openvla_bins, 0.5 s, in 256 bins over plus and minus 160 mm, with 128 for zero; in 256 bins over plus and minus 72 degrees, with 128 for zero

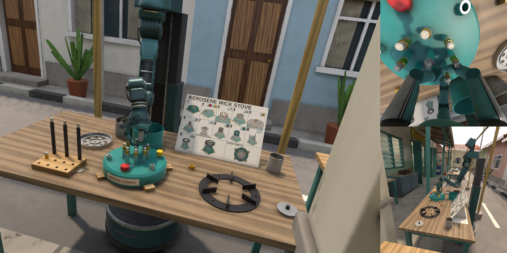R -225 72 1079, -17 87 47, -40 -50 77, 5, tips 0 -4 147, 12 7 151, -13 7 151. Base. Camera 595, 12 -92 -36

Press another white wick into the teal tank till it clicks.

128 127 128 128 128 128 12 128 126 128 129 128 128 126 129 128 128 128 128
